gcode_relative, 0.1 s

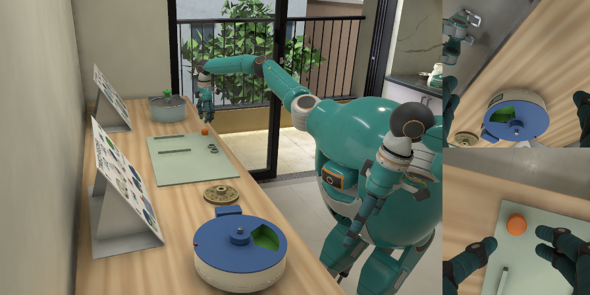R 214 -799 91, 0 1 -100, -9 100 1, 43, tips 0 -30 145, 12 30 147, -12 30 146. L 383 308 223, 11 -20 -97, 89 46 1, 126, tips 0 75 145, 12 -74 147, -12 -74 147. Base. Camera 953 772 675, -43 -81 -39, -89 46 1

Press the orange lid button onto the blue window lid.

T1 G91 G1 X0.9 Y0.3 Z-4.9 A0.0 B0.0 C0.0 S43.1
